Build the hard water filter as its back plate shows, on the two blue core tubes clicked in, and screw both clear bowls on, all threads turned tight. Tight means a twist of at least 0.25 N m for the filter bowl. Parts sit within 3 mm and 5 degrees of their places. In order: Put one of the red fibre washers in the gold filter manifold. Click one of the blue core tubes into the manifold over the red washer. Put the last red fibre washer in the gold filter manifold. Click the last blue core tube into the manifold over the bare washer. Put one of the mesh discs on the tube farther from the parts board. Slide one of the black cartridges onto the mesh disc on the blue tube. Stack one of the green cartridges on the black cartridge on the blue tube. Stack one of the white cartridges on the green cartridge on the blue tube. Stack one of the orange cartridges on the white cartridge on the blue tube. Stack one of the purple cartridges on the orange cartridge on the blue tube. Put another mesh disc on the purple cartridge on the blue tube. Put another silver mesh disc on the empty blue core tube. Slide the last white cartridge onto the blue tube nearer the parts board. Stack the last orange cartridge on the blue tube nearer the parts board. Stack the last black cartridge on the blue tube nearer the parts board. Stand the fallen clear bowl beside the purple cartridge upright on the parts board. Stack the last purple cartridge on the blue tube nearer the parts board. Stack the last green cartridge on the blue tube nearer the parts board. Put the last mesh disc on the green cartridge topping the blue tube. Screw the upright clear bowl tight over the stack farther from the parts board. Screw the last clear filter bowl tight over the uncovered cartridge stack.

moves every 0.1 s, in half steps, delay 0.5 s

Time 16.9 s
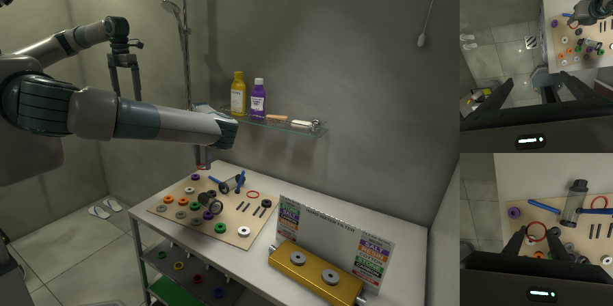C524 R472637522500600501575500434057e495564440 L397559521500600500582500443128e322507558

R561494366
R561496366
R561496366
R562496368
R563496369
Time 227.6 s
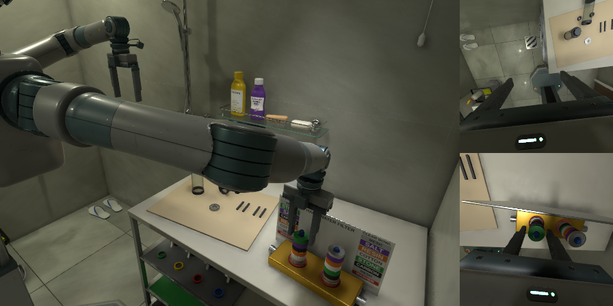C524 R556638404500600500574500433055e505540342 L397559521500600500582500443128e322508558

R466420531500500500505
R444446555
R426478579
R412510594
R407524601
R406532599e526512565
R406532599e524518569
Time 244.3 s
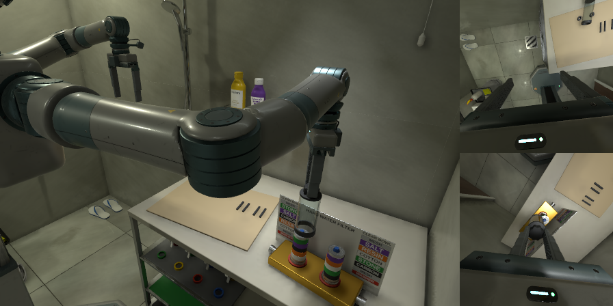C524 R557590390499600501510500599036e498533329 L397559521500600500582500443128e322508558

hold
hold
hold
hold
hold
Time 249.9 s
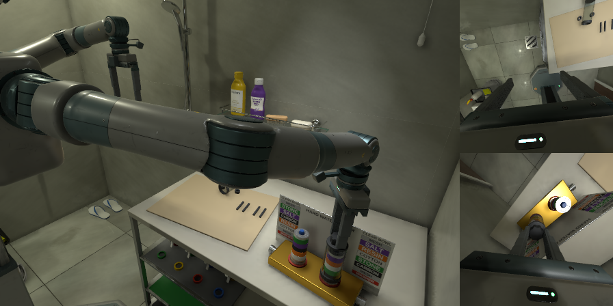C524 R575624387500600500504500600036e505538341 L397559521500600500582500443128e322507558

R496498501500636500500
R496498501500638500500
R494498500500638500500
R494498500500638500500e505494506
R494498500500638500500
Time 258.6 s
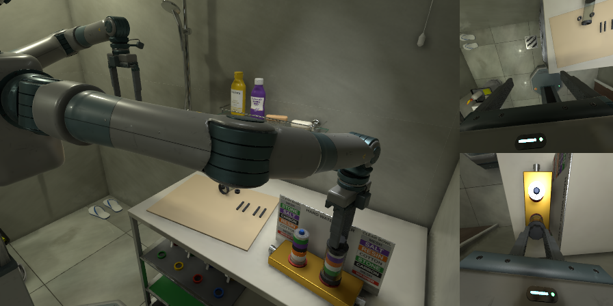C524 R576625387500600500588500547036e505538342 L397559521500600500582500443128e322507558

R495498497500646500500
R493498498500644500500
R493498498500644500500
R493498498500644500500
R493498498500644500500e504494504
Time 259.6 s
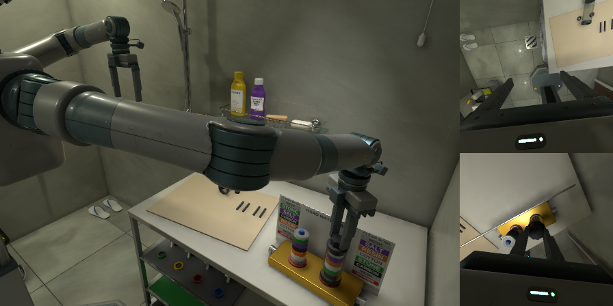C524 R576625386500600500501500400036e505539342 L397559521500600500582500443128e322507558

R493496501500644500500
R493496501500646500500
R493496501500636500500
R493496501500620500500
R496496501500592500500
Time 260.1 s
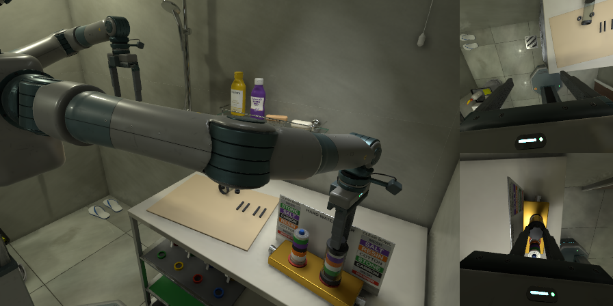C524 R576625386500600500415500447036e505538341 L397559521500600500582500443128e322507558

R496496501500562500500
R496496501500536500526
hold
hold
hold
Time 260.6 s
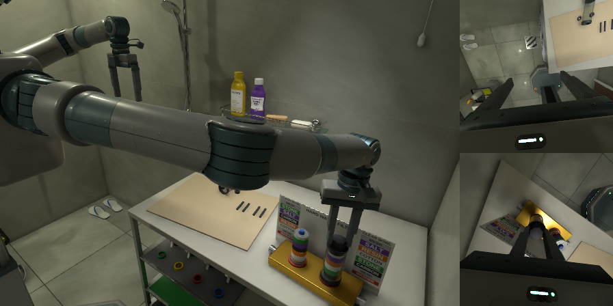C524 R576625386500600500406500534036e505539341 L397559521500600500582500443128e322507558

R496498498500486500500
R496498498500460500500
R497498500500428500500
R497496500500398500500
R497496500500378500500
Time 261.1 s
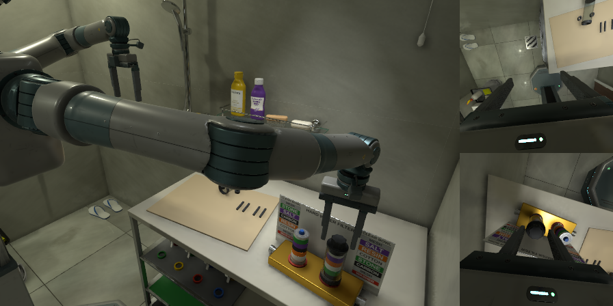C524 R575625387500600500412500548062e505539341 L397559521500600500582500443128e322507558

R497496500500366500500e502498506
R497498500500362500500
R497498500500362500500
R497498500500362500500
R496498498500362500500
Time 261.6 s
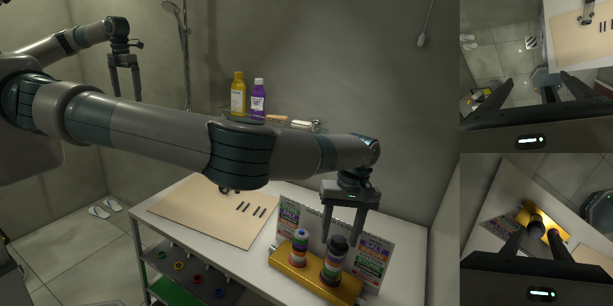C524 R575625386500600500400500499062e505539341 L397559521500600500582500443128e322507558

R496496498500362500500
R497496500500362500500
R497496500500362500500
R497498500500362500500
R497498500500362500500e502498506
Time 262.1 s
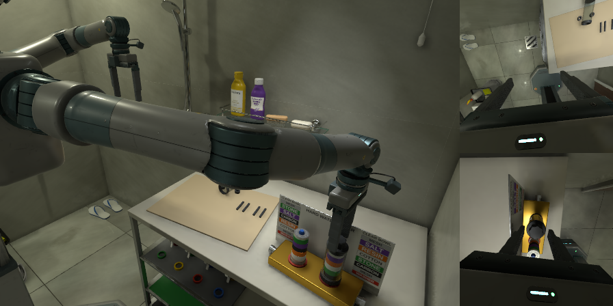C524 R575625386500600500437500422062e505539342 L397559521500600500582500443128e322507558

R497498500500362500500
R497496500500362500500
R497496500500362500500
R496496498500362500500
R497498500500362500500
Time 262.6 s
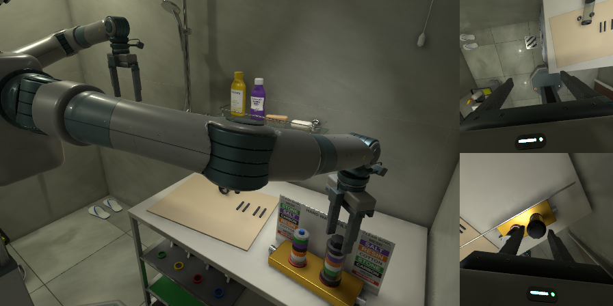C524 R575625386500600500529500404062e505539341 L397559521500600500582500443128e322507558

R497498500501362499500
R497498500501360499500
R497496500501360499500
R497496500499362499500e505494506
R496498498499372499500
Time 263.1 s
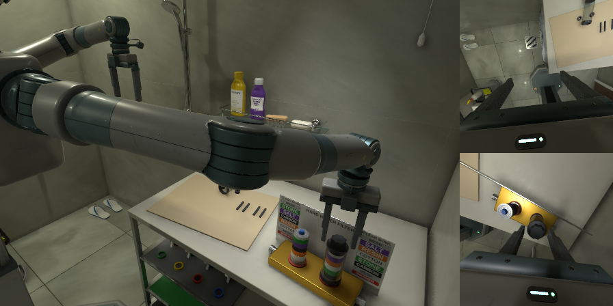C524 R575625386500600500598500481062e505539342 L397559521500600500582500443128e322507558

R497496500500388500500
R496496498500418500500
R496498498500452500500
hold
hold
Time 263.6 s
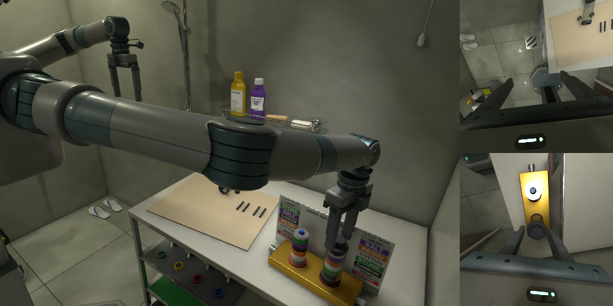C524 R575625387500600500571500570062e505538342 L397559521500600500582500443128e322507558

R497496500
hold
R497496500500500500460
R497496500500500500460
R497496500500500500460
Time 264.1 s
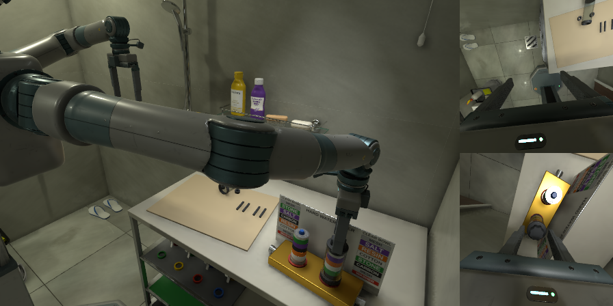C524 R575626386500600500541500591062e505538342 L397559521500600500582500443128e322507558

R496496498500500500490
R496496498500504500490
R496496498500526500490
R496496498500554500500
R496498498500588500500
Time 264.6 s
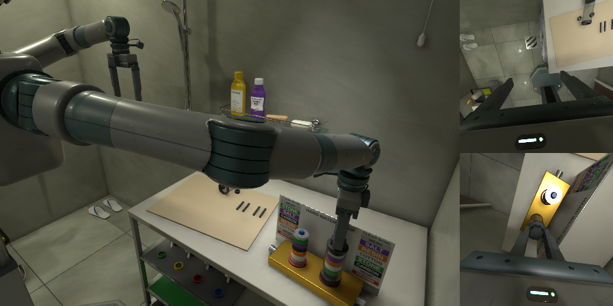C524 R575625387500600500541500591036e505538342 L397559521500600500582500443128e322507558

R496498498500612500500
R497498497500628500500
R497498497500634500500
R496498498500636500500
R495498497500636500500
R495498497500638500500
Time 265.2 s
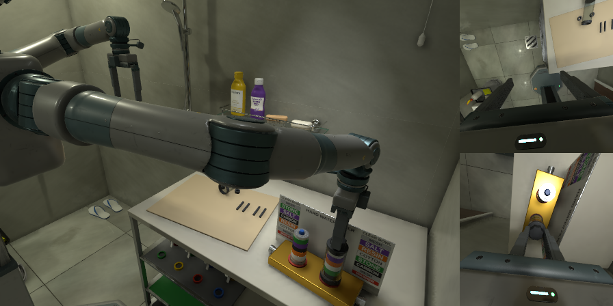C524 R575625387500600500568500573036e505538342 L397559521500600500582500443128e322507558

R495496497500638500500
R495496497500638500500
R493496495500638500500
R492496497500638500500e505496506
R492496497500638500500
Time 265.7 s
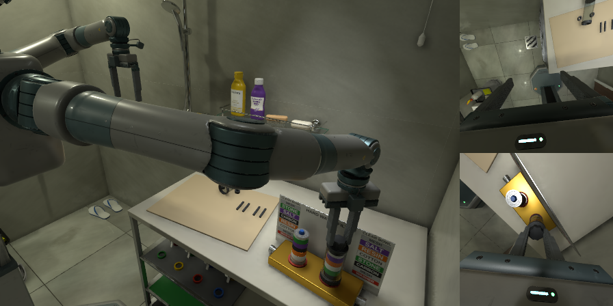C524 R576626387500600500600500498036e505539342 L397560521500600500582500443128e322507558

R492496497500638500500
R490496498500638500500
R492496499500636500500
R492496499500636500500
R492496499500636500500
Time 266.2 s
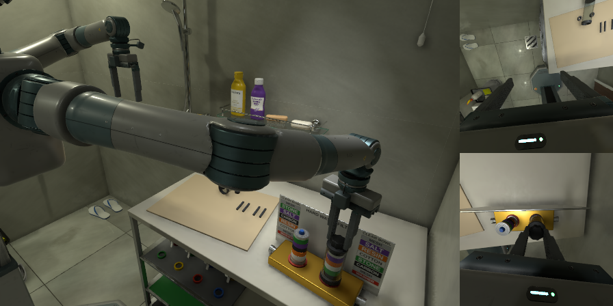C524 R576626387500600500546500411036e505538342 L397559521500600500582500443128e322507558

R492496499500638500500
R492496499500638500500
R493496501500638500500
R493496501500638500500
R493496501500634500500
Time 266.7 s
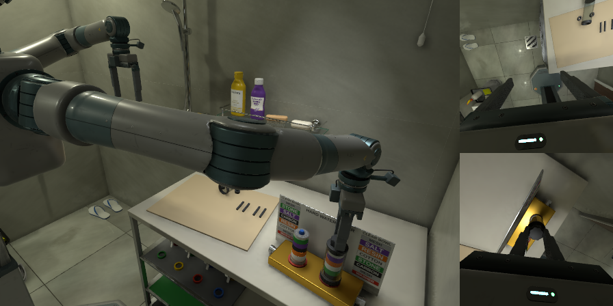C524 R576626386500600500461500408036e505539342 L397559521500600500582500443128e322507558

R493496501500620500500e502498506
R494496502500600500500
R494496502500570500500
R496496501500544500526
hold
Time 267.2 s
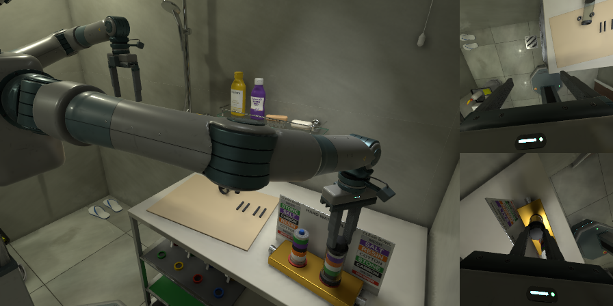C524 R576626386500600500402500481036e505539341 L397559521500600500582500443128e322507558

R496496501500510500500
hold
R497498500500496500500
R497498500500474500500
R497498500501446499500
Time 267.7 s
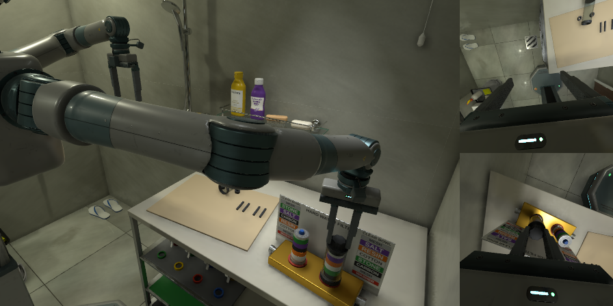C524 R575626386500600500411500546061e505539342 L397559521500600500582500443128e322507558

R497496500501412499500
R497496500500386500500
R497496500500370500500
R497498500500364500500
R496498498500362500500
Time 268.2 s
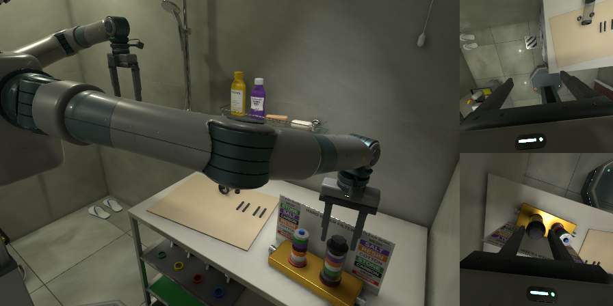C524 R575626386500600500409500542062e505539342 L397559521500600500582500443128e322507558

R496496498500362500500e504494504
R497496500500362500500
R497496500500362500500
R497496500500362500500
R497496500500362500500
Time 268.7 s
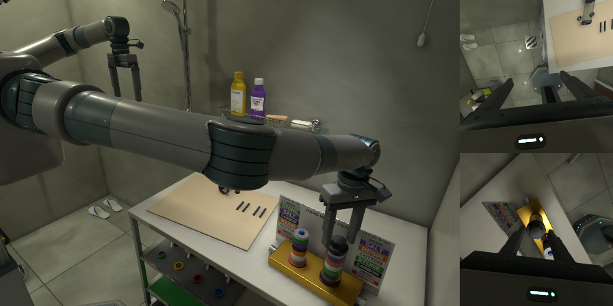C524 R575626386500600500408500461062e505539342 L397559521500600500582500443128e322507558

R497496500500362500500
R496498498500362500500
R496498498501362499500
R497496500501362499500
R497496500500362500500
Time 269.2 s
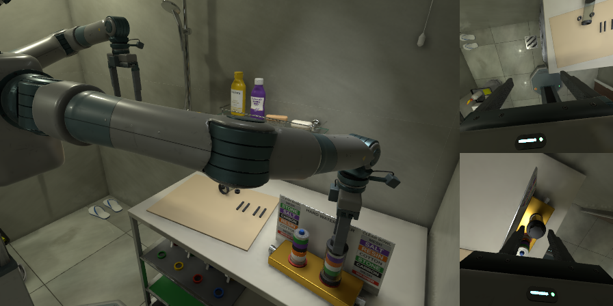C524 R575626386500600500471500404062e505538342 L397559521500600500582500443128e322507558

R497496500499362499500
R497498500499362499500
R497498500500362500500
R497496500500362500500
R496496498500362500500e505494506
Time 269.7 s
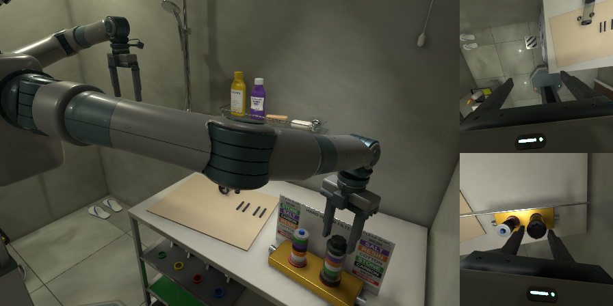C524 R575626386500600500564500423062e505539341 L397559521500600500582500443128e322507558

R497496500501362499500
R497496500501364499500
R497498500500378500500
R496498498500400500500
R497498500500434500500
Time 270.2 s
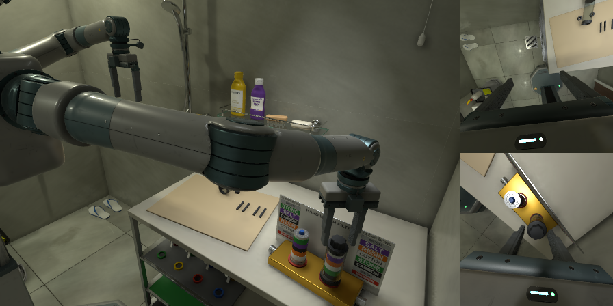C524 R575626386500600500598500520062e505539342 L397559521500600500582500443128e322507558

hold
R497496500
hold
hold
hold
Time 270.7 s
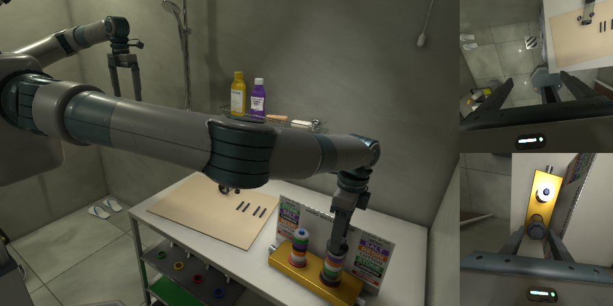C524 R575626386500600500554500584062e505538342 L397559521500600500582500443128e322507558

R497496500500500500460
R497496500500500500460
R497496500500500500460
R496496498499500499490
R496496498499514499490
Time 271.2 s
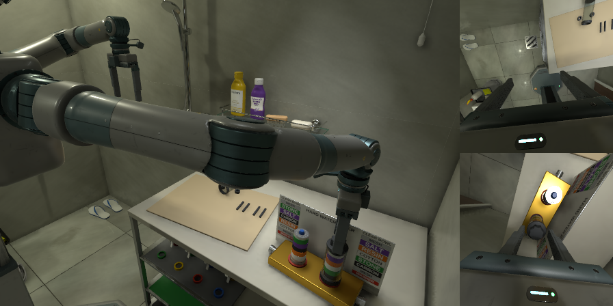C524 R575626386500600500540500591062e505539342 L397559521500600500582500443128e322507558

R496496498499540499490
R496498498500572500500
R496498498500602500500
R496498498500622500500
R496498498500634500500
R496498498500638500500
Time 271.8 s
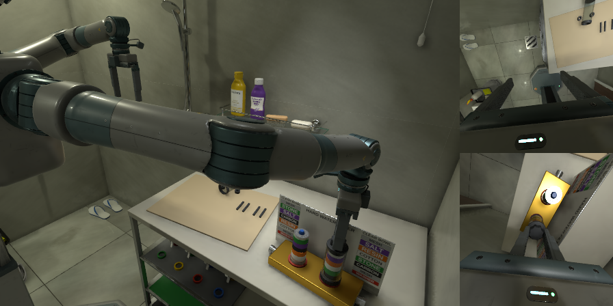C524 R575626387500600500542500591036e505539342 L397559521500600500582500443128e322507558

R495498497500638500500
R495498497500638500500
R495498497500638500500
R495498497500638500500
R495496497500640500500e505494506
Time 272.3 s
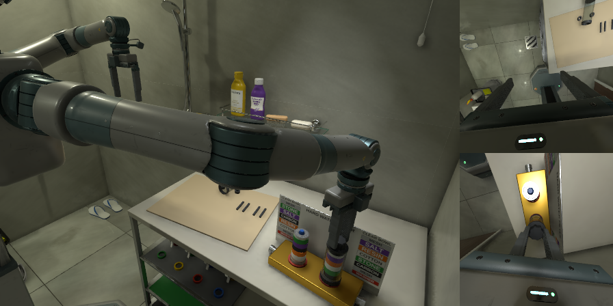C524 R576626387500600500590500544036e505539342 L397559521500600500582500443128e322507558

R493496498500640500500
R493496498500640500500
R493496498500638500500
R493496498500638500500
R492496499500638500500
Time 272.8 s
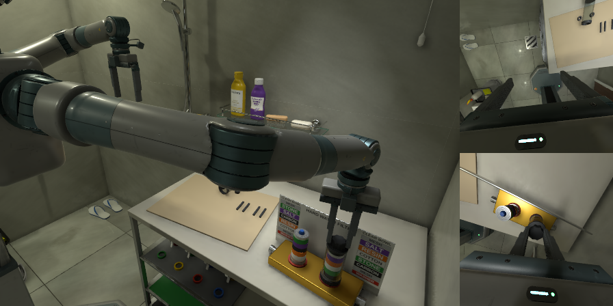C524 R576626387500600500581500442036e505539342 L397560521500600500582500443128e322507558

R492496499500638500500
R492496499500630500500
R492496499500612500500
R492496499500590500500
R492496499500568500500
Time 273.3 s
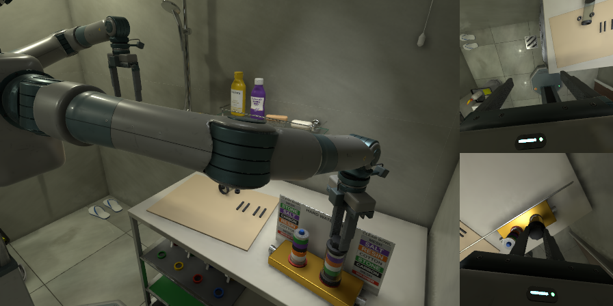C524 R576626386500600500506500400036e505538342 L397559521500600500582500443128e322507558

R493496501500550500500
R493496501500534500500
R493496501500524500500
hold
hold
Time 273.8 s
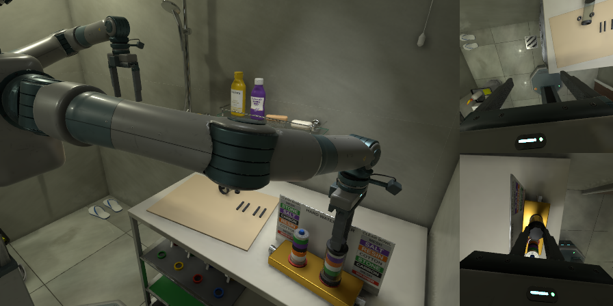C524 R576626386500600500425500434036e505539342 L397559521500600500582500443128e322507558

hold
hold
R494496500501506501519
hold
hold
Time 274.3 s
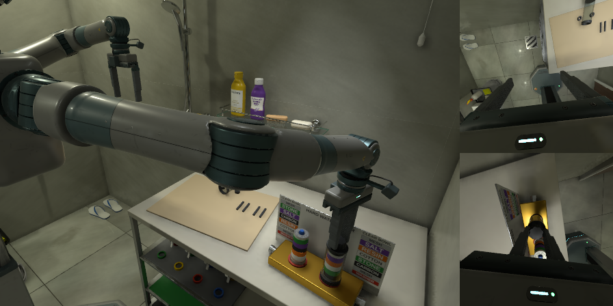C524 R576626386500600500415500448037e505539342 L397559521500600500582500443128e322507558

hold
hold
hold
hold
hold
